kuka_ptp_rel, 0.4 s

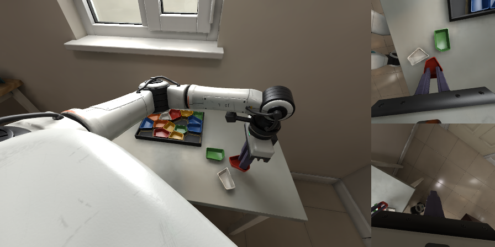R joints 130 60 -113 101 -69 98 75, 430 -330 262, 1 0 -100, -59 -81 0, 0. L joints 71 21 -75 95 -107 99 10, 450 56 65, 0 -1 -100, 87 49 0, 19. Torso joints 326. Base. Head 40 46. Camera 132 52 516, 53 45 -72, 64 -77 0

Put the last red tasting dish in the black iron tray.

L: PTP_REL {A1 -1.14, A2 15.59, A3 3.07, A4 3.96, A5 2.05, A6 -0.79, A7 -3.82}
L: GRIP(20.0)
